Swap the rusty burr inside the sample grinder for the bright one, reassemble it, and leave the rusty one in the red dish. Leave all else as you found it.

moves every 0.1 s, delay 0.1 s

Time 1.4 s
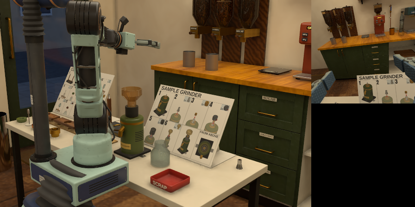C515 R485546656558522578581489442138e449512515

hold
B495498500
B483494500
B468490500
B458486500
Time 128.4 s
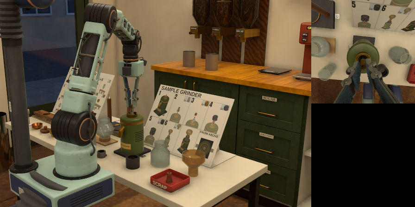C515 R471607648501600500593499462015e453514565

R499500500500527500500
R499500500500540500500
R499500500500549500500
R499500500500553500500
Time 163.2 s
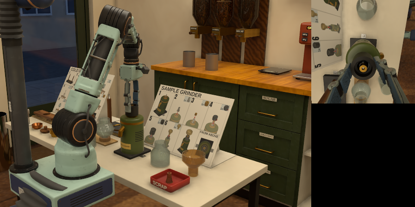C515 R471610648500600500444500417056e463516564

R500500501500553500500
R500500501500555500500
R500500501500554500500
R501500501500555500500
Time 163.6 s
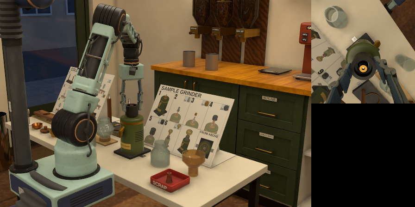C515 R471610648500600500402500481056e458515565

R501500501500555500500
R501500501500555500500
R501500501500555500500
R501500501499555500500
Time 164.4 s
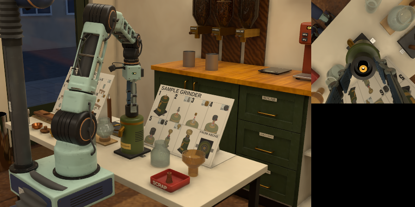C515 R471610648499600500489500599056e451514567

R502500500499555500500
R502500500499555500500e497500502
R502500500499554500500
R502500500499554500500
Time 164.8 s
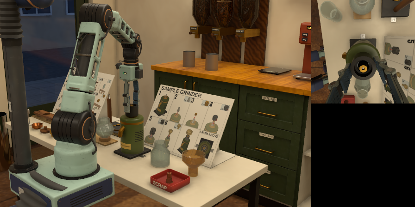C515 R471610648500600501565500576056e448513567

R502499500499555500500
R501499500499553501500
R501499500499544501500
R501499500499533501511
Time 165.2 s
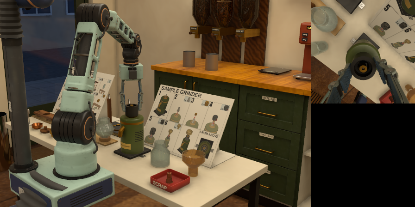C515 R471610649500600500600500507056e445514568

R501499499500518501500
hold
hold
R500501501500498500500
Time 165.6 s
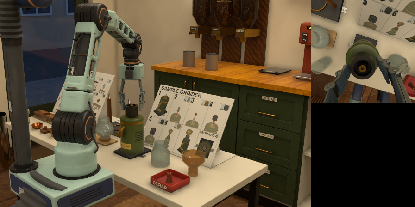C515 R471610648500600500599500484067e445514568

R500501500500488500500
R500500500500474500500
R499500500500461500500
R500500500500451500500
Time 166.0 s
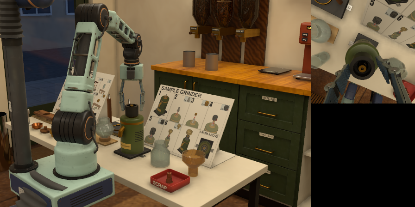C515 R471610648500600500599500511067e446514568

R500500500500447500500
R500500500500446500500
R500500500500446500500
R500500500500447500500
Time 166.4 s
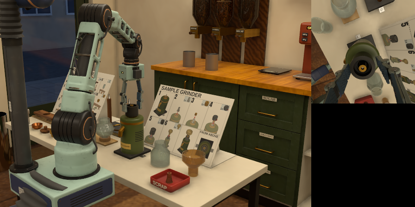C515 R471610648500600500561500579067e449514568

R500500500500447500500
R500500500500446500500
R500500500500447500500
R500500500500447500500
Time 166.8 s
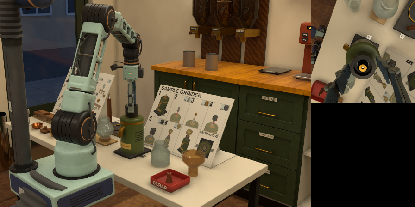C515 R471610648500600500484500599067e452514567

R499500500500447501500e511502497
R500500500500446501500
R501500500500446500500
R500500500500446500500
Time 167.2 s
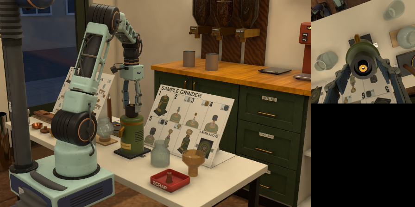C515 R471610648500600500417500556067e456515566

R499500500500446500500
R500500500500446500500
R500500500500447500500
R500500500500447500500
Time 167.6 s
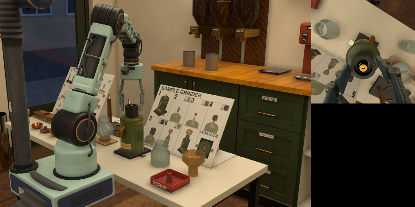C515 R471610648500600500402500478067e460515565

R500500500500447500500
R500501500500448500500
R500501500500456500500
R500500500500468501500
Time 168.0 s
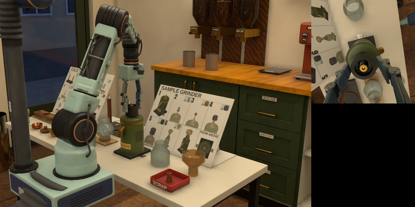C515 R471610648500600500446500416067e463516564

R500499500500482500500
R500500500
Re504501499
R500500500500501500482
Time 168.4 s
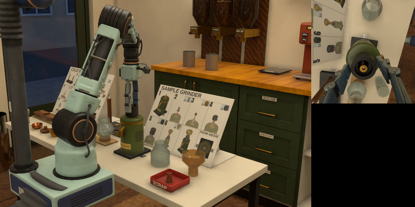C515 R471610648500600500467500406067e465517564

hold
hold
hold
hold
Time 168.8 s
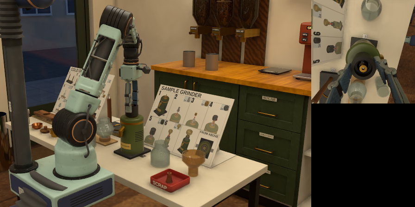C515 R471610648500600500467500406057e465517564

hold
hold
hold
R500500500500512500500
R500500500500527500500
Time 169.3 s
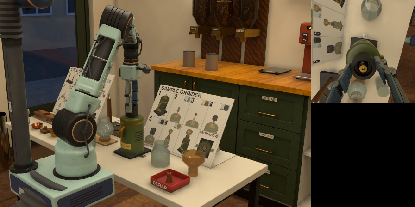C515 R471610648500600500465500406056e465517564

R500500501500540500500
R500500501500548500500
R500500501500553500500
R500500501500554500500
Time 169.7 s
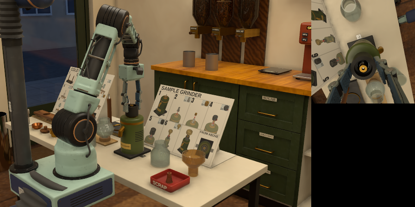C515 R471610648500600500416500446056e461516565

R500500501500553500500
R501500501500554500500
R501500501500554500500
R501500501500554500500
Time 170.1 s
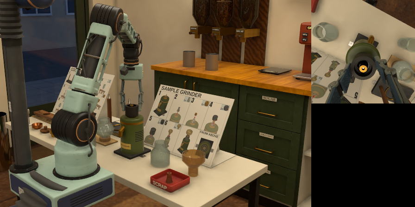C515 R471610648500600500403500525056e456515565

R501500501500554500500
R501500501500554500500
R501500501500553500500
R502500501500554500500
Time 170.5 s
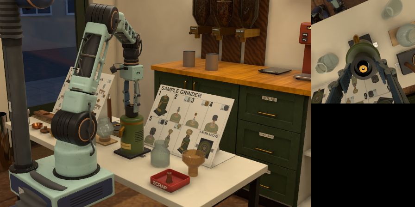C515 R471610648499600500451500587056e453514566

R502500501499554500500
R502500501499553500500
R502500500499554499500
R502500500499554499500
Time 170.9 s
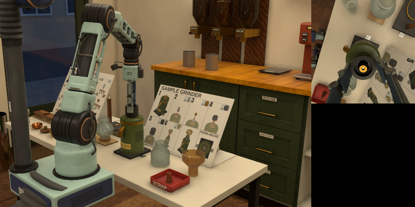C515 R471610648499600501530500595056e449514567

R502500500499554500500
R502500500499554500500
R501500500499554500500
R501500500499552500500
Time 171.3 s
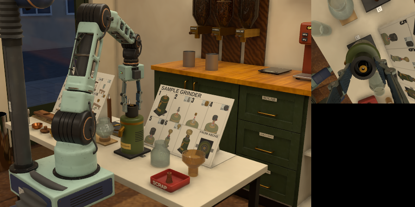C515 R471610648500600501590500543056e446514568

R501500500499543501500
R501500500499533501510e501501502
R501500500499519501500
hold
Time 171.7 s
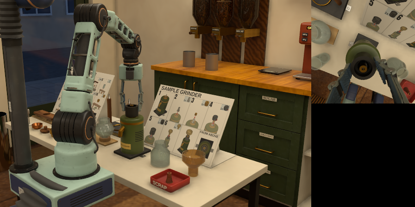C515 R471610649500600500599500485059e445514569

hold
R500500499500497500500
R500500500500487500500
R499500500500474500500
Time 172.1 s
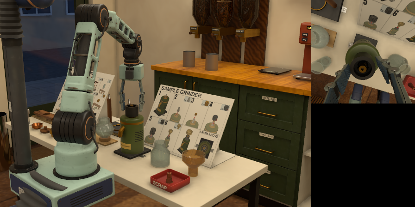C515 R471610648500600500599500487067e445514569

R500500500500461500500
R501500499500452500500
R500500500500448500500
R500500500500447500500
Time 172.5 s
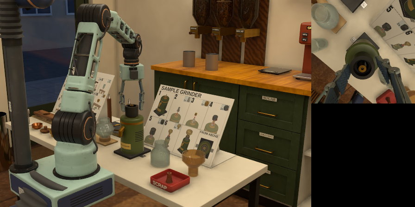C515 R471610648500600500588500548067e448514568

R500500500500447501500
R500500500500446501500
R500500500500446500500
R500500500500446500500
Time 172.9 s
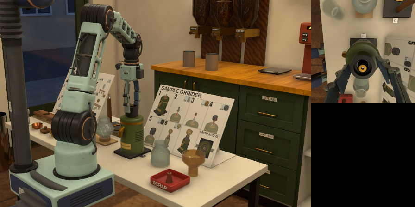C515 R471610648500600500525500597067e451514567

R500500500500447500500
R500500500501447500500
R500500500500446500500
R500500500500446500500
